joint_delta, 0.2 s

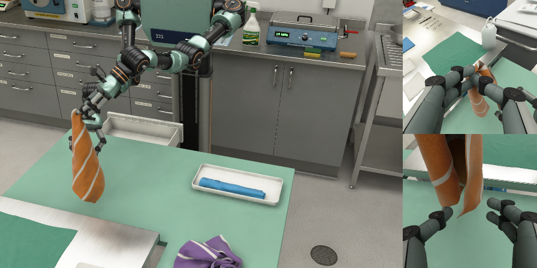R joints 32 -10 77 0 -59 79, 753 -123 1010, 77 17 -62, 22 -98 0, 50, tips 0 -34 145, 12 33 146, -12 33 147. L joints 69 -19 43 15 -61 50, 810 -72 1210, 65 -52 -56, -72 -66 -21, 0, tips 0 8 144, 12 0 146, -12 -1 145. Torso joints 780. Base. Camera 1808 591 1884, -81 -23 -55, -28 96 1

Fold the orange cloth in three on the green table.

R513498472483522519501t500500500i500500500 L499500501500500500500t500478487i500519489m500515491 B500500500
